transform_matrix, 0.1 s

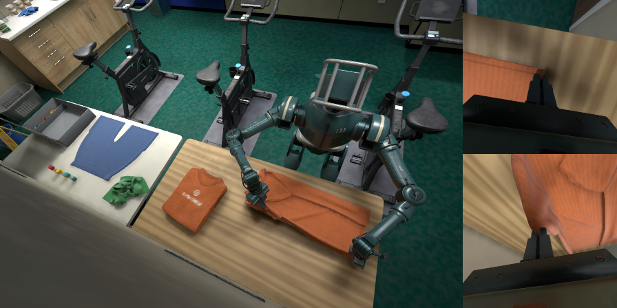R 538 -180 996, 17 32 -93, -93 35 -5, 3. L 577 318 861, 1 24 -97, 100 -6 0, 3. Base. Camera 867 -52 2079, -43 -32 -85, -41 90 -13
right matrix: -0.310 -0.935 0.173 0.538 -0.880 0.351 0.320 -0.180 -0.360 -0.053 -0.931 0.996; gripper: 0.003
left matrix: 0.061 0.998 0.013 0.577 0.968 -0.063 0.243 0.318 0.244 -0.002 -0.970 0.861; gripper: 0.003
base: 0.000 0.000 0.000

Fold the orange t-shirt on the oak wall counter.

right matrix: -0.249 -0.957 0.146 0.524 -0.900 0.284 0.331 -0.179 -0.359 -0.049 -0.932 0.990; gripper: 0.004
left matrix: 0.051 0.999 0.011 0.572 0.969 -0.052 0.239 0.319 0.240 -0.002 -0.971 0.860; gripper: 0.002
